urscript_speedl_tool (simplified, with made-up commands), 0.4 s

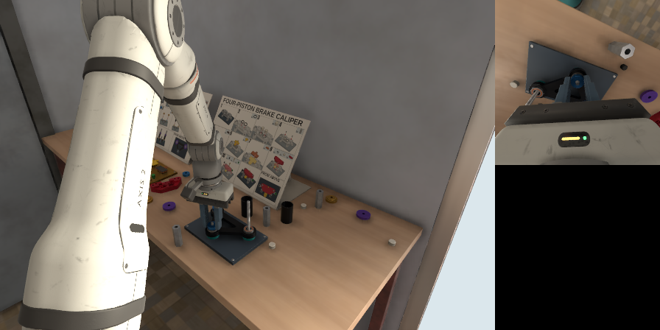R -100 520 652, 0 100 0, -95 0 32, 24. Base. Camera 571, -1 47 88, 100 1 0

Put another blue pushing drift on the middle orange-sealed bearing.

speedl(in_tool([0.000, 0.000, 0.005, 0.00, 0.00, 0.00]), a=5)
rq_move(173)
set_base([0.000, 0.000, 0.000])
